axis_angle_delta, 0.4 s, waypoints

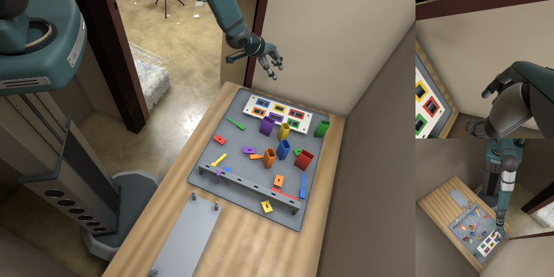R 751 114 241, 51 -40 -76, 62 78 1, 28, tips 15 17 124, 15 77 125, 6 43 74. Base. Camera 389 -562 828, 9 58 -81, 99 -15 0

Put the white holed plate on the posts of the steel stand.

position: 1.9 0.5 -0.2; rotation: -0.66 -0.48 0.58 1.7; gripper: 2.9; thumb: -0.1 0.0 0.0; index: 0.1 0.1 0.0; middle: 0.0 0.0 0.0
base: 0.0 0.0 -0.1
